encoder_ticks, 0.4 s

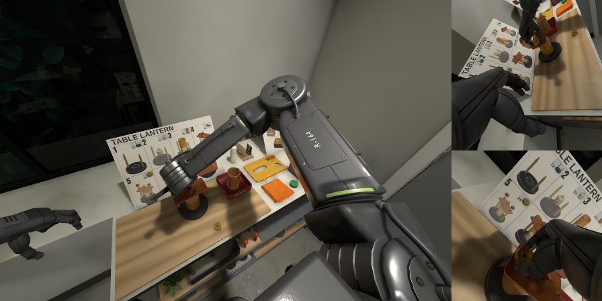R joints 110 24 -122 118 54 -62 103, 485 -36 138, -1 1 -100, 99 10 -1, 11, tips 13 23 104, 13 56 105, 6 37 53, -8 35 48, -18 34 44. L joints 119 75 -121 121 107 -49 -20, 439 236 206, 0 -1 -100, -52 85 0, 60, tips 13 -3 105, 20 -76 105, 5 -76 105, -9 -34 55, -18 -33 50. Torso joints 771. Base. Camera 128 -40 591, 67 -37 -64, -49 -87 0
3298,2326,655,3395,2659,1345,3215,11,13,23,104,13,56,105,6,37,53,-8,35,48,-18,34,44,3407,2906,675,3421,3271,1488,1816,60,13,-3,105,20,-76,105,5,-76,105,-9,-34,55,-18,-33,50,771,0,0,2048

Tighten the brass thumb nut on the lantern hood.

3360,2073,592,3201,3046,1129,3706,0,13,34,101,15,41,101,6,37,53,-8,35,47,-18,34,44,3407,2905,675,3420,3272,1488,1817,61,13,-3,105,20,-76,105,5,-76,105,-9,-34,54,-18,-33,50,770,0,0,2048
